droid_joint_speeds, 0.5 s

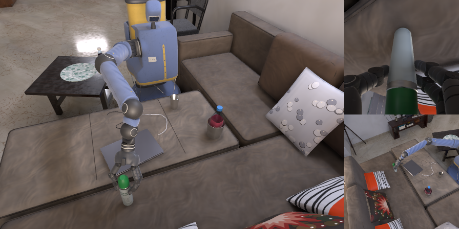R joints 111 24 -125 43 -62 6 52, 1177 -482 137, 50 -28 -82, 50 87 0, 41, tips 0 -33 176, 15 32 178, -15 29 178. Torso joints 103. Camera 1680 -455 1018, -68 26 -68, 35 94 1

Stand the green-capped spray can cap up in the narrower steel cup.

[0.19, 0.05, 0.05, 0.23, -0.17, -0.05, 0.08, 0.83, 0.000, 0.000, 0.000, 0.000, 0.000, 0.000, 0.000, 0.000, 0.000, 0.001]
